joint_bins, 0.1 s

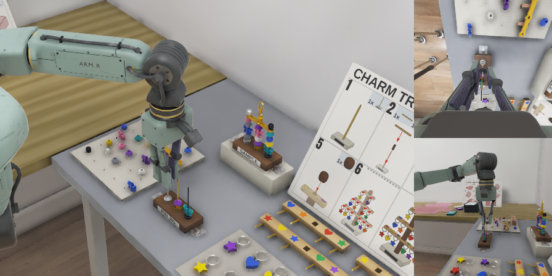R joints -55 99 82 122 -102 -92 -146, 623 -53 88, 0 0 -100, 98 -22 0, 15. Torso joints 613. Base. Camera -168 -657 935, 67 43 -61, 56 -83 2

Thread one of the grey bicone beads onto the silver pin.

128 127 133 129 131 132 126 20 127 128 128 128
